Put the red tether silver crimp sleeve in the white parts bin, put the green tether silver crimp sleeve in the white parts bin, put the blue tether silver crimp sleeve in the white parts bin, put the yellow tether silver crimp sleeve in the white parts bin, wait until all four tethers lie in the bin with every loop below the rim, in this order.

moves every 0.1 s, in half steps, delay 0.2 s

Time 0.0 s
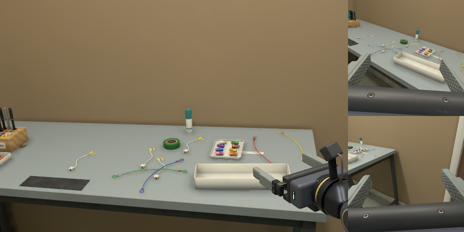C521 R721604408466507594594495535110e743529321 L547599436463507592593499538110e592537335

hold
B502503500
B508510500
B516519500
B524529500
B531537500
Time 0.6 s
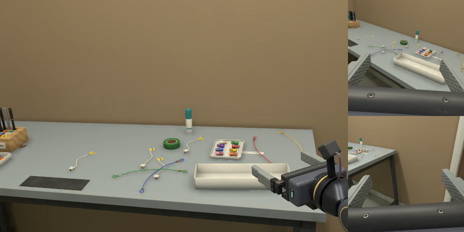C521 R720603412466507594594495535110e742529326 L546599440463507593593499538110e591538340

B537544500
B539547500
B541549500
B541550500
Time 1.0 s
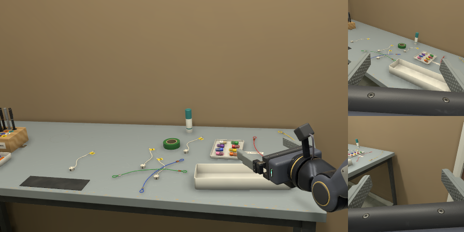C521 R714604435466507594594495535110e737529348 L541600464463507592593499538110e586537362

B541549500
B537544500
B533539500
B526531500
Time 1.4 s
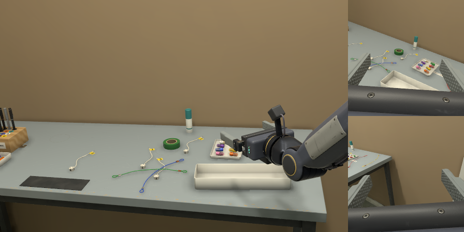C521 R708604461466507594594495535110e731529374 L534600489463507592593499538110e580537388

B519523500
B510513500
hold
hold
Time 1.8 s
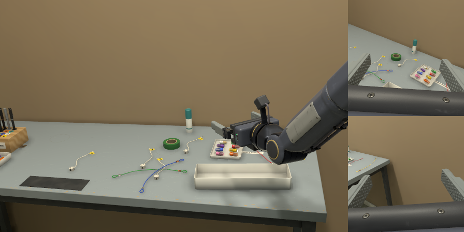C521 R705604475466507594594495535110e728529387 L531600503463507592593499538110e577537401

hold
hold
hold
hold
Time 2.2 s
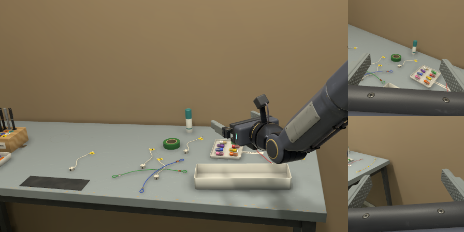C521 R705604474466507594594495535110e728529387 L531599502463507592593499538110e577537401

hold
Le502490514
Le504468544
Le506454572
Le506454582
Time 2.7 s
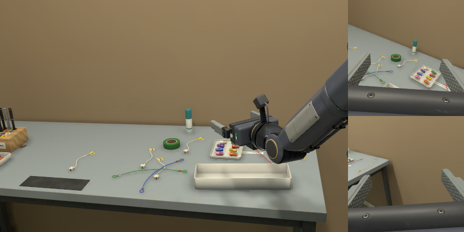C521 R705604474466507594594495535110e728529387 L531600502463507592593499538110e577535405

Le506460586
Le505464590
Le503470592
Le503478592
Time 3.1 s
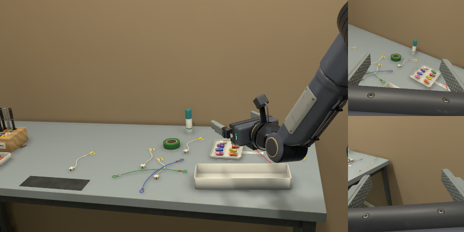C521 R705604474466507594594495535110e728529387 L531600502463507593593499537110e579526423

Le501484593
Le500490587
Le499496579
Le500500571
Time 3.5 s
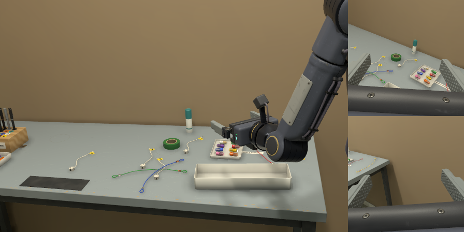C521 R705604474466507594594495535110e728529387 L531600502463507592593499538110e579522443

Le500502557
L502500500500500500460e501504548
L512510510495496497460e516504566
L522522523487492494460e537508604
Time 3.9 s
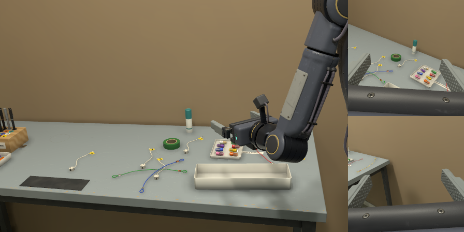C521 R705604474466507594594495535110e728529387 L531600502463507592593499538110e579522456

L531536534481488493460e564524648
L540544541478486491460
L544550542476484489473
L549552547474482486500
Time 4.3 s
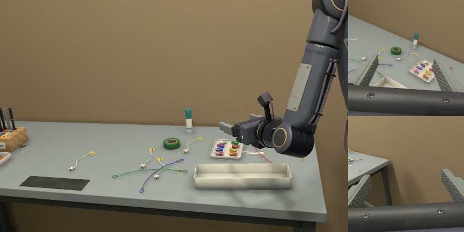C521 R705604474466507594594495535110e728529387 L537605508458519589590499543072e592527484

L554556551471482484500
L556556549471480484500
L555556547473480482500
L556556549473480482500
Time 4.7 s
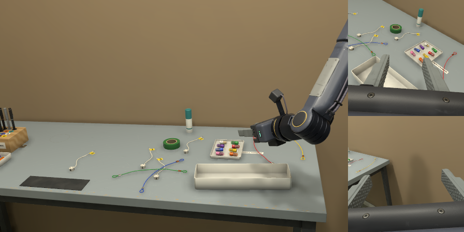C521 R705604474466507594594495535110e728529387 L547617518450540577584499555052e630539498

L556556549473480480500e593520446
L557558548475480477500e550500452
L557556548475480477500e503478463
L555554547476482477500e458458478
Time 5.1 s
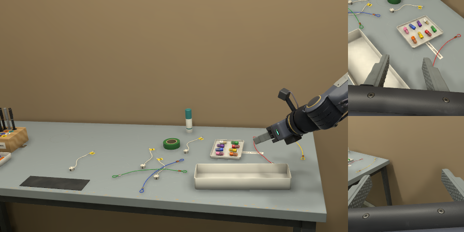C521 R705604474466507594594495535110e728528387 L559629529447561560575499566052e650543488

L546544540481484481500e432452492
L535534529486488486500
L521520517491494491500
L509508507495498495500
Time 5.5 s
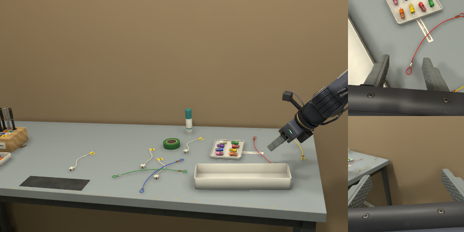C521 R705604474466507594594495535110e728529387 L571640539451576543566500575052e640536486

hold
hold
hold
hold
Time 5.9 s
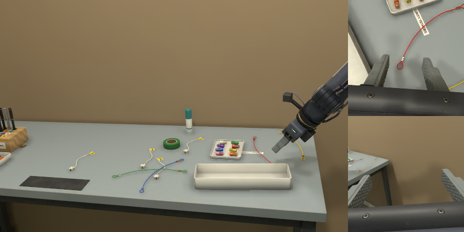C521 R705604474466507594594495535110e728529387 L573642541453579539564500577052e637534486

hold
L497498496
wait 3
L488518504500496500474
L479536511500492500500
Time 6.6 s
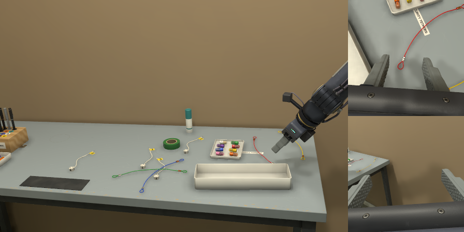C521 R705604474466507594594495535110e728529387 L572642540453579540564500577052e636534486

L474548514500490500500
L475548512500492500500
L482542505
L492532501
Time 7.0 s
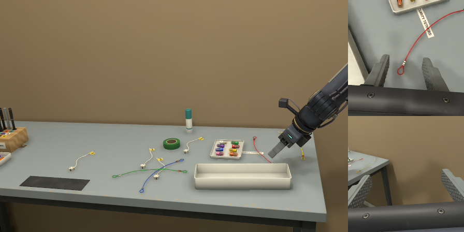C521 R705604474466507594594495535110e728529387 L568649543451579537560500580038e639543498

L498520500502500500500
L498512498
L500510498
L500508498
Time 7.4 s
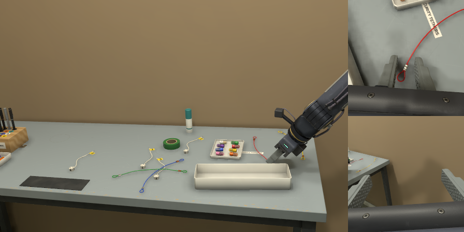C521 R705604474466507594594495535110e728529387 L567656544450579537559500581026e642550503

L500510498
L500510498498500498474
hold
hold
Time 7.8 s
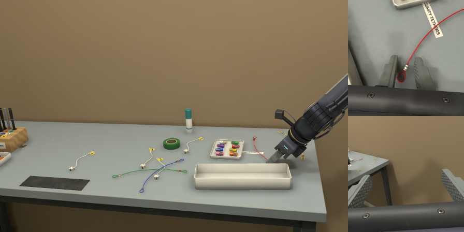C521 R705604474466507594594495535110e728529387 L567656544449578537559500581026e643551503

hold
hold
hold
L500510502500500500500
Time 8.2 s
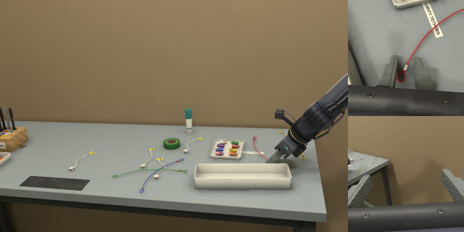C521 R705604474466507594594496535110e728529387 L567656543450578537559500581010e642550503

hold
hold
hold
hold
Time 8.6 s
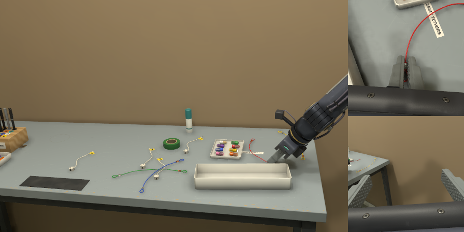C521 R705604474466507594594495535110e728529387 L567656543449578536558500581006e643551503

hold
hold
hold
hold
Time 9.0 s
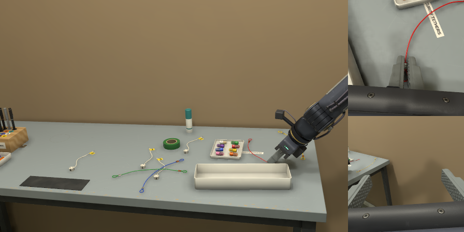C521 R705604474466507594594495535110e728529387 L567656543449578536558500581005e643551503

hold
hold
hold
hold
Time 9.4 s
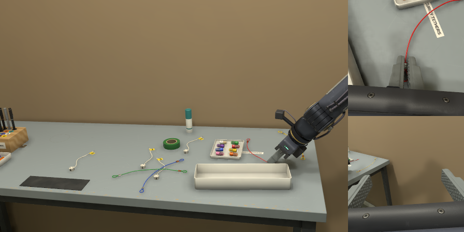C521 R705604474466507594594495535110e728529387 L567656543449578536558500581005e643551503

hold
hold
L501492504500508498500
L501470508500514498500
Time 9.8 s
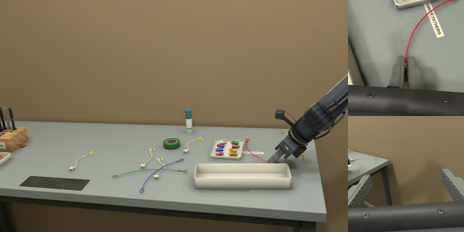C521 R705604474466507594594495535110e728529387 L567656543449578536558500581005e643551503

L497442508500518500500
L497426510500524500500
L497414519500526500500
L494410525500526500500
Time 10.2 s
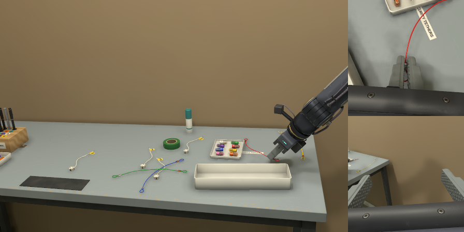C521 R705604474466507594594495535110e727529386 L567648545454578541567500574005e635539495

L493404535500526500500
L491402538500522500500
L487414524e374468411
L486432504500496500500e445486439
